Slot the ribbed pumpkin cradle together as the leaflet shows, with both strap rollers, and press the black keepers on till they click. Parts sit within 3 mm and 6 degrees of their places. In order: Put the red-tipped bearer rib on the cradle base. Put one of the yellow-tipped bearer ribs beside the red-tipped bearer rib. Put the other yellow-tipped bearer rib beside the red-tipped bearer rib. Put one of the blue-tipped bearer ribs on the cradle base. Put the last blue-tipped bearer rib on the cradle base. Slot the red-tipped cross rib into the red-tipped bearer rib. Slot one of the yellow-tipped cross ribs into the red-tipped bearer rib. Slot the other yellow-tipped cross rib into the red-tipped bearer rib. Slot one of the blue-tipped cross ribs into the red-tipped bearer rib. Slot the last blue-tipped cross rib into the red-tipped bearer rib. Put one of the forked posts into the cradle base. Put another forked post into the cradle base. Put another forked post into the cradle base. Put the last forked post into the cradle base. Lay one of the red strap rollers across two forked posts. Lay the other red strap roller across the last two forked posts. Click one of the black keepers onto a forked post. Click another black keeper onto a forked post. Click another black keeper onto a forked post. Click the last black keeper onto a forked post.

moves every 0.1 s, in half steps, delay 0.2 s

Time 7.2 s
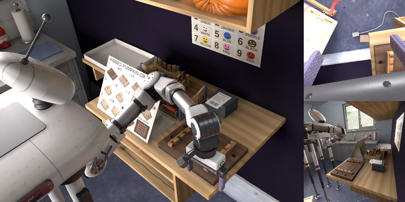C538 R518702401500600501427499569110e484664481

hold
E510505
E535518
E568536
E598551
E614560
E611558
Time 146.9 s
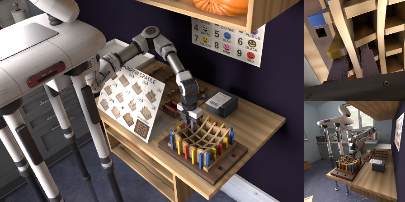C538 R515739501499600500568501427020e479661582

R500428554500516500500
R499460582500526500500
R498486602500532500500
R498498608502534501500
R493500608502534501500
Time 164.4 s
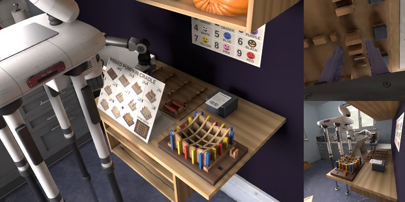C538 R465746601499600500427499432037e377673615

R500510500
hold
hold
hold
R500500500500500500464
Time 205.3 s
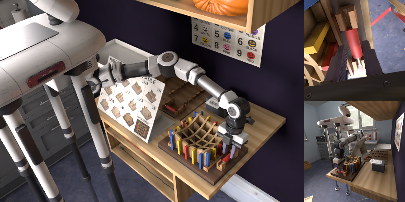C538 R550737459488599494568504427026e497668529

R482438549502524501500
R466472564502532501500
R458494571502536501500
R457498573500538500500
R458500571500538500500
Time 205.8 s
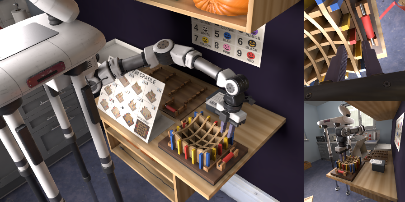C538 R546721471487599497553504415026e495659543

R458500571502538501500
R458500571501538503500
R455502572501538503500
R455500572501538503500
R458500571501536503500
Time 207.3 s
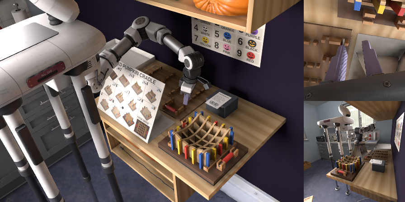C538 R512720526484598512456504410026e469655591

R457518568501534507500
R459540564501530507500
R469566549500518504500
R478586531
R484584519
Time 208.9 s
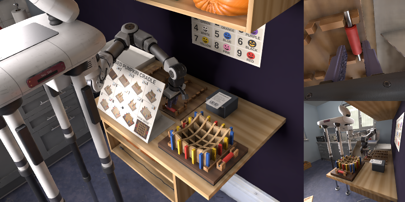C538 R496747550483597518427500432026e452670608

R496526504
R496518503
R499510502
hold
hold
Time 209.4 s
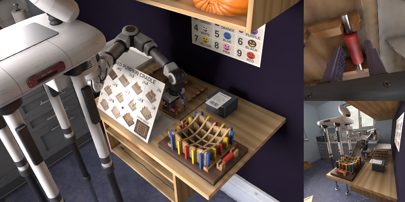C538 R495754551483597518427500432032e451673609

hold
R500500500500500500468
hold
hold
hold
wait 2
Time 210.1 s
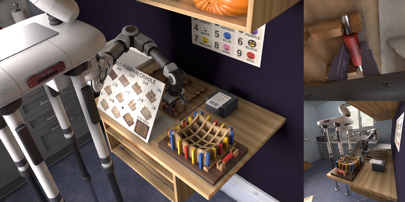C538 R495754551483597518427500432019e451673609

R501488498
R505468494
R511442487
R514416480500496500500
R513418473499486497500
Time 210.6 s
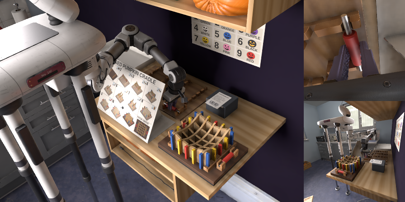C538 R496747550483597518427500432019e452669608

R510442467498474495500
R509468464498466495500
R506488465497462496500e516502490
R504498466497460496500e515508492
R502502465497462496500
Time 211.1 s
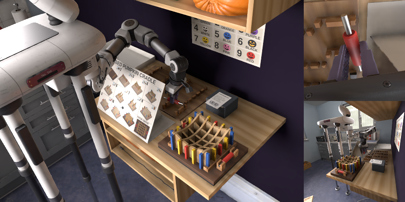C538 R499734542483598513445501416019e455663605

R503500466497462496500
R504500466497462496500
R503500468497462496500
R501500467496462498500
R502500465496462498500
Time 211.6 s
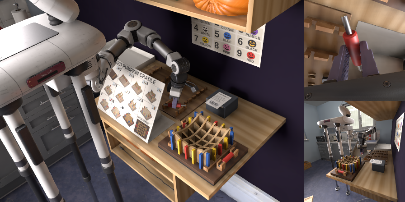C538 R499734534483598505475501403019e458664603

R504500466496462498500
R503500468497462501500
R503500466496462503500
R504500466497462501500
R503498466497462501500
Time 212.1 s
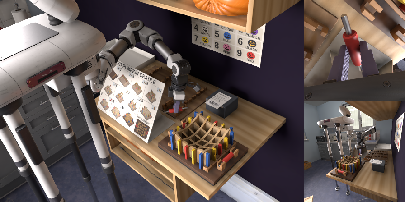C538 R500734524483599496514499401019e462663601

R501498467496462503500
R503500468496462503500
R503500468496462504500
R503498468496464504500
R504498470496466504500
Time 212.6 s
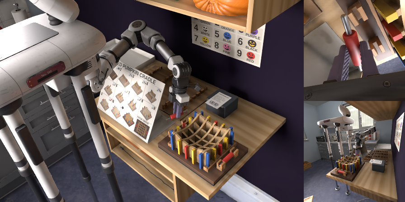C538 R501734515484598488548497412019e464662598

R504500475498472504500
R503500481498478504500
R500500487499486502500
R499500493499492502500
hold
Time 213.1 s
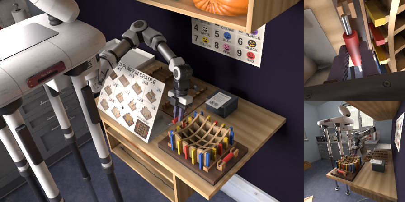C538 R502734509485597482567497426019e466662596

hold
hold
R500516500
R500534500
R500542500e507524499
R502542501e506526501
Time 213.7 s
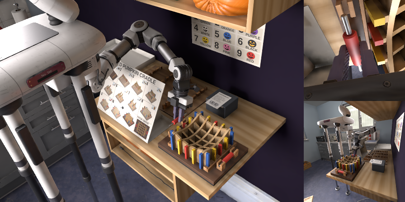C538 R501737508484597482568497427019e467663596

R500536500e507524499
R500528500
R500522500
R500518500
R500510500
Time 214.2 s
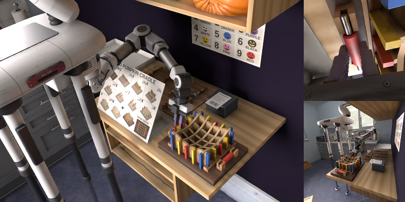C538 R502746508484597482568497427019e469669596

R500504500
hold
hold
R500500500500500500510
R500500500500500500507
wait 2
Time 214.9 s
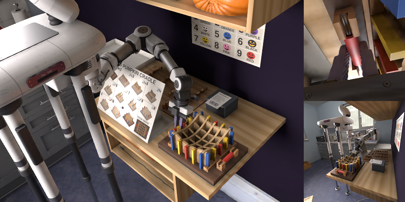C538 R502748508484597482568497427019e469669596

hold
hold
R501490503
R504472506
R508448511
R513424515
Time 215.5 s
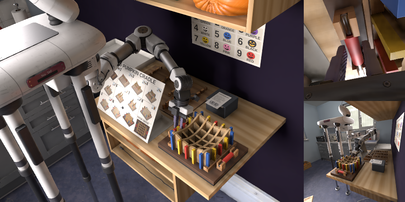C538 R502747509484597482568497427026e469669596

R513408522
R511404532
R505422554
R492450579502500501500
R483476597
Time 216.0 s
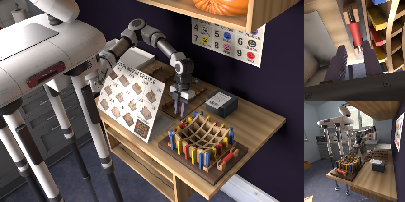C538 R504727514485597482568497427026e463659598

R476492602e420510549
R471500604
R465502601
R458500598502500501500
R450500596
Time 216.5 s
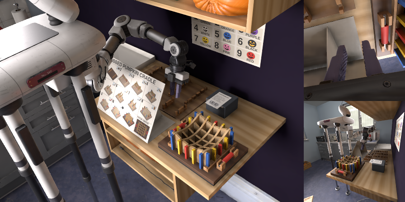C538 R499720541484597482568497427026e438659612

R445502593501500503500
R440502589
R438500585
R435500586502500501500e401514506
R435500586
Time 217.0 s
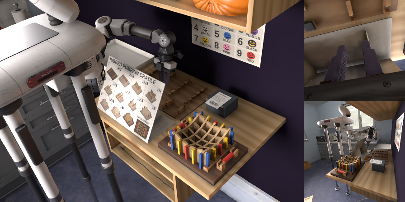C538 R486721563483597482568498427026e417660617

R436500584
R436500584501500503500
R435500586
R437500587
R435500586502500501500
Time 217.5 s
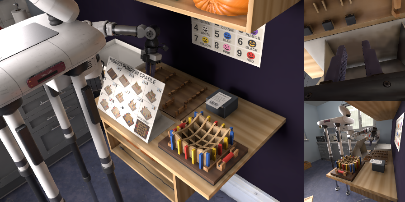C538 R467720588483597482568499427026e387664616

R437514578504500502500e437482473
R442538563e447486476
R454562539
R469584509
R480586490
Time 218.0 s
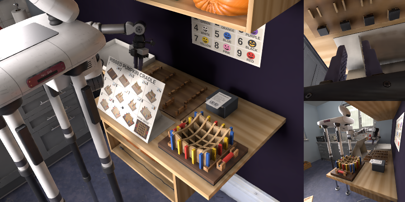C538 R450726607482597483568500427026e371664610

R487574487
R491554491
R493536492
R496522496
hold
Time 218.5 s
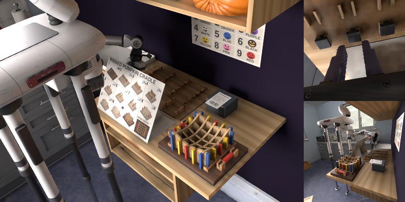C538 R446744606482597483568500427026e368672610

hold
hold
R500500500500500500512
hold
hold
hold
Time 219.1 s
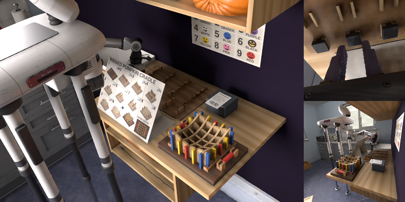C538 R445746605482597483568500427026e368673610

hold
hold
R500510500
R498528499
R495536497
R496532496
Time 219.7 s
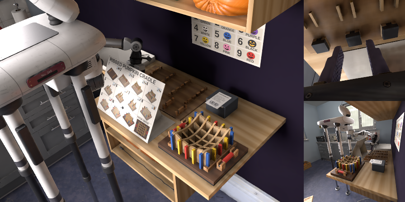C538 R445747605482597483568500427038e368673610

R496522496
hold
hold
hold
R500500500500500500462
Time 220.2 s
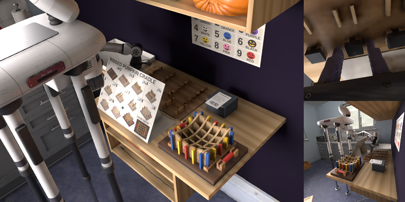C538 R444754604482597483568500427038e367677611

hold
hold
hold
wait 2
R504488502
R506470505
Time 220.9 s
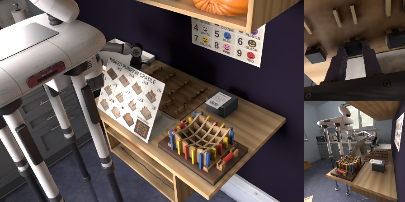C538 R444754604482597483568500427025e367677611

R511442510
R515416514e509466500
R519400516
R522394513
R533402496
